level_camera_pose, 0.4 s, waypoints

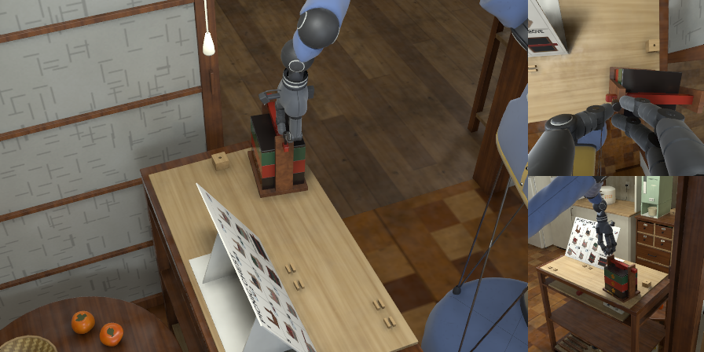R 51 1231 1416, -6 99 14, -20 -15 97, 1, tips 0 -15 176, 15 15 178, -15 4 175. Base. Camera 1478, -1 70 71, 100 1 0
R513808604494599514480485597001t500500500i500500500m500500500 B500500500

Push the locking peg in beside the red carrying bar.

R513808604494599514480486597000t500506498i500489496m500501501
